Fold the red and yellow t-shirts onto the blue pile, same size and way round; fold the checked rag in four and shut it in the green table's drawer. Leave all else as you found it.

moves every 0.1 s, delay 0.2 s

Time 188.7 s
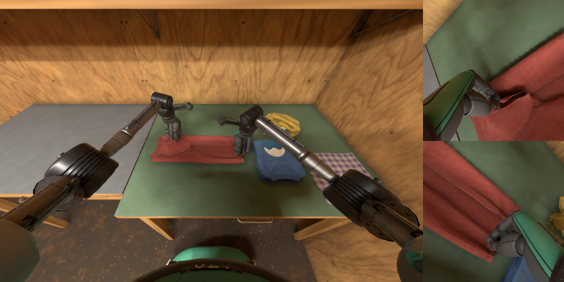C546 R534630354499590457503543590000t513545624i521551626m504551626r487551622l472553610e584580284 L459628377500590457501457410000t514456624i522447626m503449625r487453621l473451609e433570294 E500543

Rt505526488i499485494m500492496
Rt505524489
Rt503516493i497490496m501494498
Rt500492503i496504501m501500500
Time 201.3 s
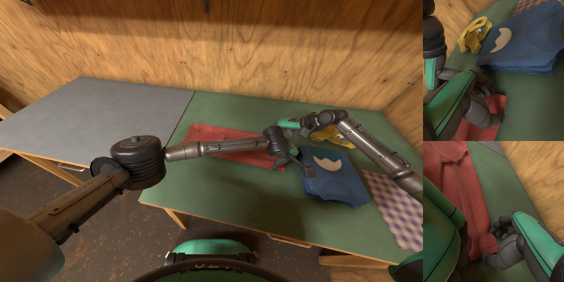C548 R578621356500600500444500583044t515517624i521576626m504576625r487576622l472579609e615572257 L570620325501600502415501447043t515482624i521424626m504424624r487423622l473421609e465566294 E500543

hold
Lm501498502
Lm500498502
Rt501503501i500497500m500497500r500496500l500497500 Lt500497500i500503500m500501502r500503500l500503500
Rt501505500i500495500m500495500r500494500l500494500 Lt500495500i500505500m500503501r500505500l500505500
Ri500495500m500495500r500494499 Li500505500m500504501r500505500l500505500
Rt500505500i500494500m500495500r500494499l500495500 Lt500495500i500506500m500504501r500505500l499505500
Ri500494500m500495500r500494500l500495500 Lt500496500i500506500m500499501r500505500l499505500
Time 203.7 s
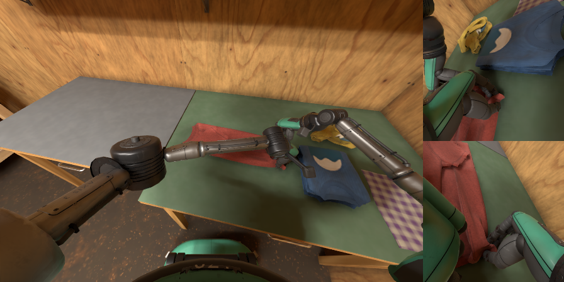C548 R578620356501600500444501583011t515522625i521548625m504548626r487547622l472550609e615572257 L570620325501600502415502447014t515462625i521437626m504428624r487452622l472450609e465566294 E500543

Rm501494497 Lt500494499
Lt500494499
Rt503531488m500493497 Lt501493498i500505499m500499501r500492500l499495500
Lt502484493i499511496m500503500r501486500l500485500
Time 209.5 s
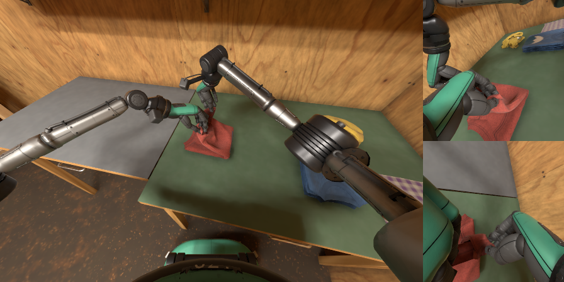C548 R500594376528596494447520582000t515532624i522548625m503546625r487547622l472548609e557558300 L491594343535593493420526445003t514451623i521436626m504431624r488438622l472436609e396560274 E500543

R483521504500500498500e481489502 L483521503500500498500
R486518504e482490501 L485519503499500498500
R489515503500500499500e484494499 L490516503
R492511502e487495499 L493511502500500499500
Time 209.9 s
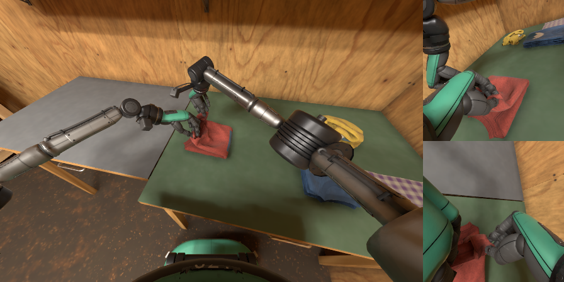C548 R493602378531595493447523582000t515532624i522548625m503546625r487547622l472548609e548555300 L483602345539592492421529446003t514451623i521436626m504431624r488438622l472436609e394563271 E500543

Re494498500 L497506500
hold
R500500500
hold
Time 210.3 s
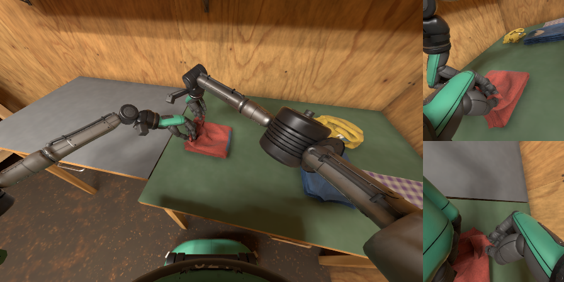C548 R489607379532595493448524582000t515532624i522548625m503546625r487547622l472548609e543553300 L480607346541591492422530445003t514451623i521436626m504431624r488438622l472436609e394565269 E500543

hold
hold
R498501500500500499500 L498502500500500499500
R497504501 L496504499499500498500
R493506502500500498500 L494506499499500497500
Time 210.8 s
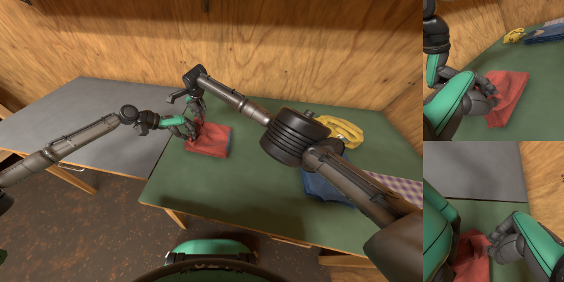C548 R489607379532595493448523582000t515532624i522548625m503546625r487547622l472548609e542553300 L480607346541591492422530445003t514451623i521436626m504431624r488438622l472436609e394565269 E500543

R492509502500500497500 L492508499500500497500
R489511501499500497500 L490510499499500496500e498503495
R492509501500500498500 L490510499499500497500
R495504501 L490509500500500498500
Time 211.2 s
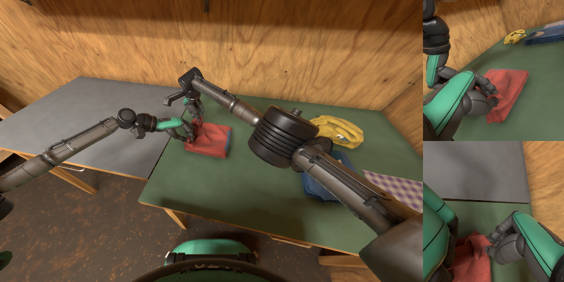C548 R486610380535593493448526582000t515532624i522548625m503546625r487547622l472548609e536551298 L478610346544589491423533445003t514451622i521436626m504431624r488438622l472436609e394566268 E500543

R500501501501500499500 L492508499
L496505500
R500499500 L499502500
hold
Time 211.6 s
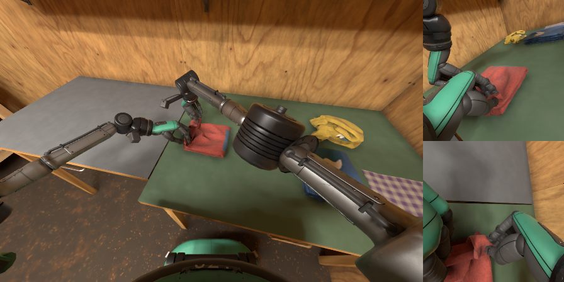C548 R485612380536593492449527582000t515532624i522548625m503546625r487547622l472548609e527548296 L474614346547588491424535445003t514451622i521435626m504431624r488438622l472436609e393567266 E500543

hold
hold
R499499501500500502500t503531488i497483492l500501500 L499500500500500502500t504477487
R498500500500500504500t502523492i498491496m502499498r500506500l499506501 L497500500500500503500t503487493i499515495m500503500r500498500l500498500
R497501500501500505500t500505498i499507500m501513501r499517502l498514501 L496500500501500505500t501508500i500504498m500502501r500495500l500495500
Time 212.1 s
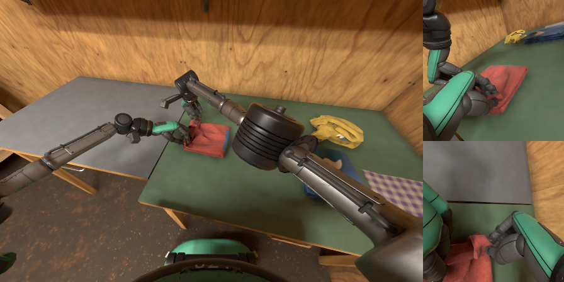C548 R485612380536593493449526582000t515532624i522548625m503546625r487547622l472548609e527548295 L474614346547588491424535445003t514451622i521435626m504431624r488438622l472436609e394568266 E500543

R496501500501500505500t500493500i500518501m500521502r499523502l500519500 L495501500501500506500t501522502i500497499m500501501r500493500l500493500
R494501500501500505500t500491500i500520499m501516500r500514499l500513500e510503503 L494500501501500506500t501524502i500494500m500500501
R492500500501500506500t500489501i500516499m501512499r501507498l501506499e508501503 L492500501501500506500t501519501
R492501501501500506500t500496500i500506500m501505499l501505499e507500501 L492500501502500507500t500507500i500497500
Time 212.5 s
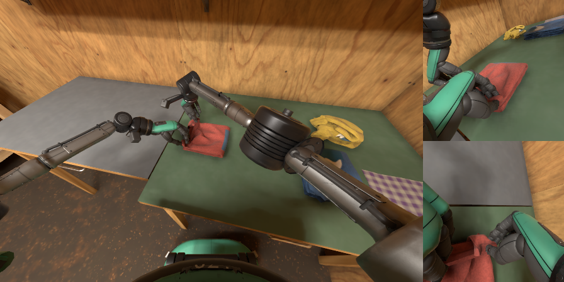C548 R483612380531595494448523582008t515534623i521555626m503558626r486562624l471561610e531551297 L472614346541591492422530445010t515460623i521437625m504432625r488434622l472432609e393566266 E500543

R492500500501500506500r501502500 L493500502502500507500t500501500
R493500500501500506500 L493500502501500506500t500498500
R493501500501500506500 L493500501501500506500
R493501501501500506500 L493500501501501506500
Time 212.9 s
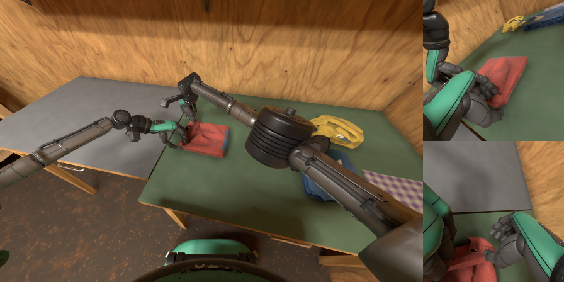C548 R480613381523597495446517582030t515524624i521570625m504569625r487569622l472570609e534551298 L469615347532594494420524446031t515477624i521431625m504431626r488431622l472429609e392564266 E500543

R492500500501500505500e504499501 L493500501501501506500
R492500500501500505500e504498501 L493500501501500506500
R493500501501500506500e505500501 L493500501502500506500
R494500501501500506500e506502501 L494500501502500505500
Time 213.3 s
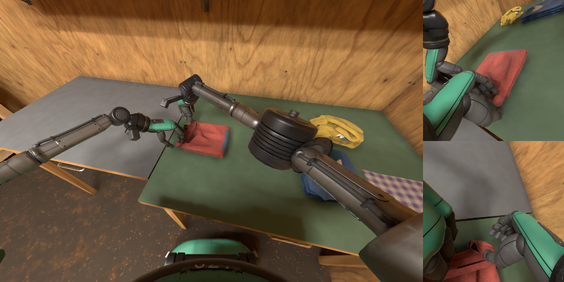C549 R476613381515599497445511582030t515524624i521569625m504569625r488569622l472571609e536552298 L465615347524597495418518446029t516475624i521431625m504431626r488431622l472429609e391562267 E500543

R495500500501500505500e505501501 L494500501501500505500
R495500500501500504500e504500501 L495500501500500504500
R496500500501500503500e502499501 L496500501501500503500
hold
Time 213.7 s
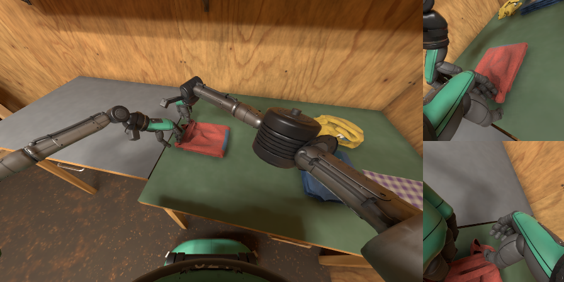C549 R473613381508600498444506583030t515524624i521569625m504569625r488569622l472571609e538552299 L462615348517598497417513446029t516475624i521431625m504431626r488431622l472429609e390560267 E500543

hold
hold
hold
R501491499500500501500 L499491500500500501500
R501482499500500502500e515491506 L498482500500500502500
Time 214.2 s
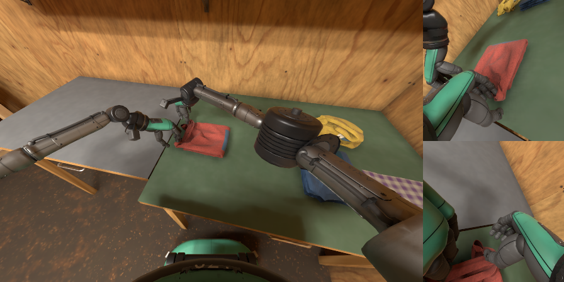C548 R472613382505600499444504583030t515524624i521569625m504569625r488569622l472571609e538552299 L461615348514599498416511446029t516475624i521431625m504431626r488431622l472429609e390560267 E500543

R503474499501500503500e520488508 L498474501501500503500
R504473499501500504500e521489507 L499473500501499504500
R507474498500498503500 L500474500500497504500
R510478497499497501500 L501479499500496503500
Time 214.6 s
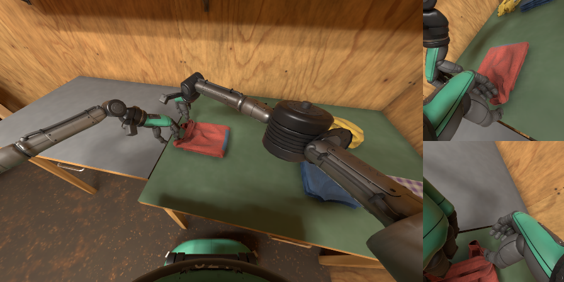C549 R472607381503600500444502583030t515524624i521569625m504569625r488569622l472571609e543549301 L461609348512599498416509446029t516475624i521431625m504431626r488431622l472429609e389557267 E500543

R515481497500496500500 L504481499500495502500
R519482496500496500500 L506483497500495502500
R525484495500496500500 L509483497500494502500
R529485494499496500500 L511484496500494502500
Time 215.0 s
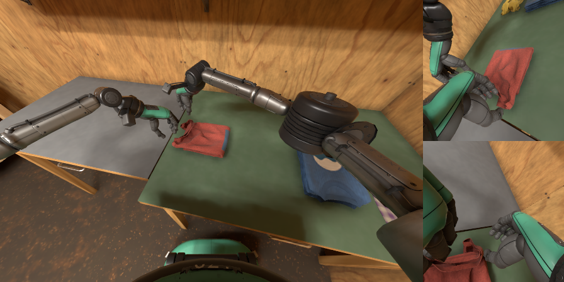C548 R476598381500600500441500581030t515524624i521569625m504569625r488569622l472571609e552546303 L461600348508600499419506442029t516475624i521431625m504431626r488431622l472429609e388554268 E500543

R534486492499496500500 L513486496500495502500
R538487491499496500500 L514487495500495502500
R543489491500496500500 L517489494500494502500
R547491491499496500500 L519490493500494502500
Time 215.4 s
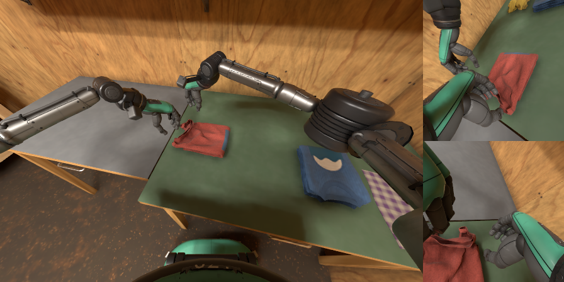C548 R488591378500600500436500577030t515524624i521569625m504569625r488569622l472571609e566545303 L465594347505600500424504436029t516475624i521431625m504431626r488431622l472429609e388552269 E500543

R551492490499497500500 L522492493500495502500e507497511
R554493489499497500500 L524493493500495502500
R556495488499496500500 L524494492500495502500
R554497488499496500500 L524496492500495501500
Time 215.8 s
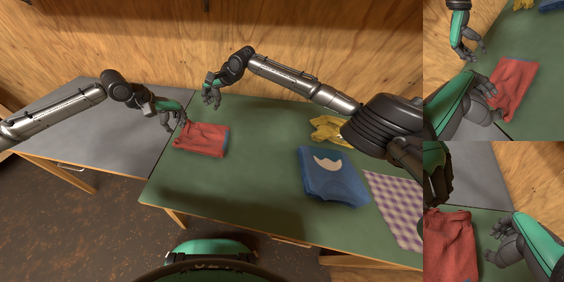C548 R506587374500600501433500574030t515524624i521569625m504569625r488569622l472571609e584546299 L472590344502600500429501430029t516475624i521431625m504431626r488431622l472429609e390551272 E500543

R545499491 L521498493500496501500
R534499493499498500500 L516499495500497501500
R519500496 L508500497
L503500499
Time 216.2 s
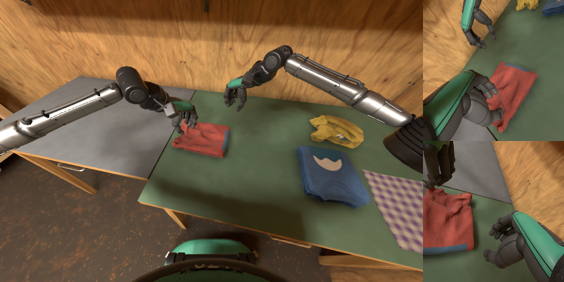C548 R528586370500600501429500571030t515524624i521569625m504569625r488569622l472571609e600547290 L482588342500600500434500425029t516475624i521431625m504431626r488431622l472429609e395552278 E500543

hold
hold
R499500500500499500500t500497500i500503500m500503500r500504500l500503500 L501499499500497500500t499503500i500497500m500497500r500497500l500497500
R499500501500497501500t500491500i500509500m500509500r500509500l500508500 L502499498500494499500t499509500i500492500m500491500r500491500l500491500
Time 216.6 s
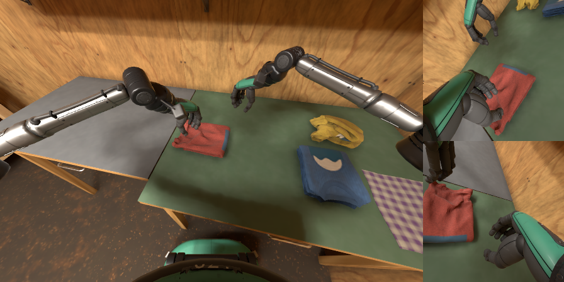C548 R533586369500600500428500570030t515524624i521569625m504569625r488569622l472571609e603547288 L484588341500600500435500424029t516475624i521431625m504431626r488431622l472429609e396552279 E500543

R497500502499496501500t500491500i500509500m500509500r500509500 L505500496500490499500t500510500i500491500m500490500r500490500l500491500
R496501503499495501500l500506500e495497504 L506500496500488499500t500507500
R496501503499494501500l500503500e494498505 L507501495500486499500
R496501502499493501500 L507501495500484499500l500499500
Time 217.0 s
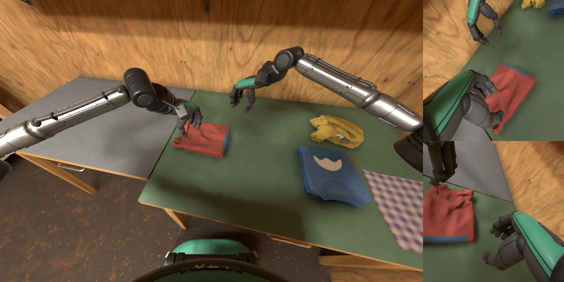C548 R532586369499600499426500567044t515518624i521577625m504577625r488577622l472578609e602547289 L485588340501600500441500419043t515482624i521424625m504424626r488423622l472421609e397553279 E500543

R495502502499493501500 L508501495499484499500
R496501503499493501500 L508501496499484499500
R495502502499493500500 L508502496500484499500
R496503501499493500500 L508502496500484499500
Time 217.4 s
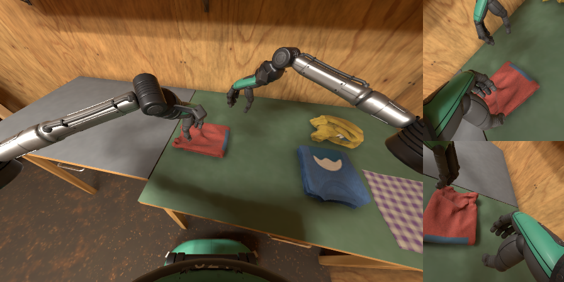C548 R530587370498600497420500560048t515515624i521579625m504579625r488579622l472581609e599547290 L488588338503600500460501408049t515485624i521421625m504421626r488420622l472419609e399554281 E500543

R495504501499493501500 L508501497500484499500e513502510
R496504502499493501500 L509501497500484499500
R495504502499493501500 L509502498500484499500
R495504501499493501500 L508503497499484499500
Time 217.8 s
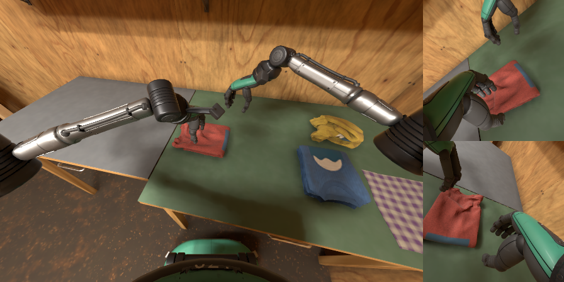C548 R528588371498600495414501552048t515515624i521579625m504579625r488579622l472581609e596548293 L492589337505600500482501402049t515485624i521421625m504421626r488420622l472419609e404556285 E500543

R495504501499493501500 L508503498499484499500
R496504501499493501500 L508502498500484499500
R496505501499493501500 L508503498500484499500
R495505501499493500500 L509503498500484499500
